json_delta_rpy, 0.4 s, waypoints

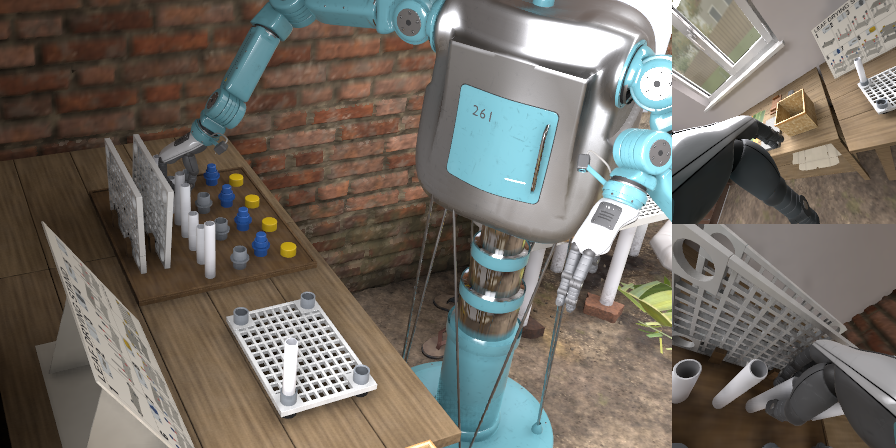R 338 -643 101, 0 0 -100, 58 -81 0, 16, tips 15 26 125, 21 60 126, 4 55 126. L 387 272 310, 0 0 -100, -100 0 0, 96, tips 15 12 123, 21 -106 124, 4 -106 125. Base. Camera 1481 524 1037, -71 -46 -53, -58 81 7

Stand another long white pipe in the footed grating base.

{"right": {"position": {"x": 0.0, "y": 0.0, "z": -0.1}, "grip": 0.00, "thumb": {"thumb_x": 0.1, "thumb_y": 8.0, "thumb_z": -2.1}, "index": {"index_x": 0.0, "index_y": -5.5, "index_z": -0.9}, "middle": {"middle_x": 0.0, "middle_y": -0.3, "middle_z": -0.8}}, "base": {"forward": 0.0, "left": -0.1, "turn_left": 0.0}}
